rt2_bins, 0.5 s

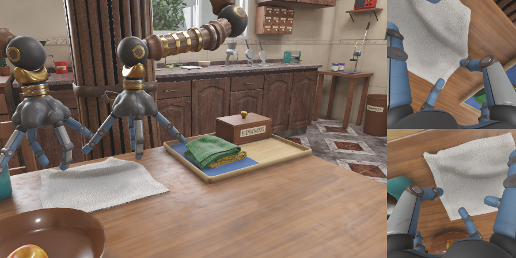R 405 -308 85, 6 6 -100, 84 54 8, 62, tips 0 -41 179, 146 0 157, 0 41 179, -146 0 158. L 427 -85 85, 3 -4 -100, -99 16 -4, 62, tips 0 41 179, 141 0 162, 0 -41 179, -146 0 157. Base. Camera 1168 -298 389, -83 46 -30, 48 87 0

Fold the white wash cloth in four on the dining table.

0 140 127 122 124 136 79 175 128 128 128 128 128 128 128 128 128 128 128 128 129 128 122 129 132 168 175 128 128 128 128 128 128 128 128 128 128 128 128 128 128 128
